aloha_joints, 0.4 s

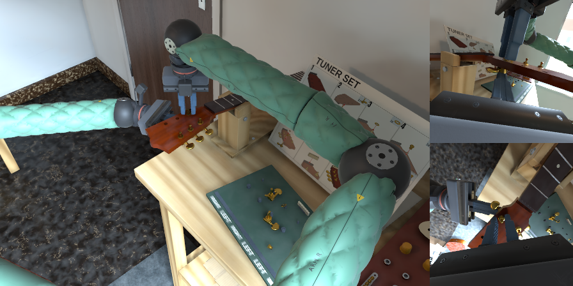R joints 103 13 -88 88 -78 95 -132, 761 144 1026, 0 0 -100, 45 -89 0, 16. L joints 81 59 -91 105 16 44 -112, 762 155 973, 6 -98 17, -100 -6 0, 0. Torso joints 519. Base. Camera 73 -295 1719, 62 33 -71, 46 -89 -1
[1.405, 1.035, -1.596, 1.832, 0.273, 0.769, -1.963, 0.00, 1.790, 0.231, -1.538, 1.536, -1.364, 1.657, -2.297, 0.15, 0.519, 0.000, 0.000, 0.000]

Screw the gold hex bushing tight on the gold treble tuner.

[1.400, 1.034, -1.588, 1.833, 0.284, 0.771, -1.971, 0.00, 1.790, 0.232, -1.539, 1.537, -1.363, 1.657, -2.297, 0.00, 0.519, 0.000, 0.000, 0.000]
